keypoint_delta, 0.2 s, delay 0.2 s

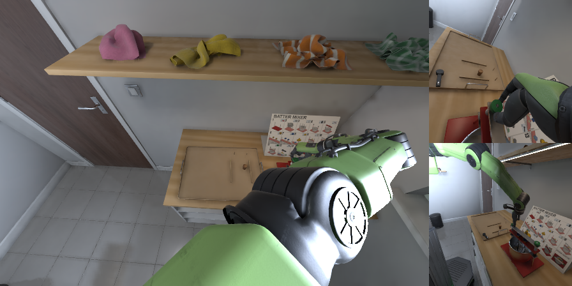R 451 681 410, 0 100 -1, -80 0 60, 11, tips 13 29 124, 16 65 125, 6 45 69, -10 41 61. Base. Head -41 53. Camera 875, 0 80 61, 100 0 0

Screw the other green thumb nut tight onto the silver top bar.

R499500498503499498496499503t490498500i511502500m500500499r500500500 B500500500 E500500
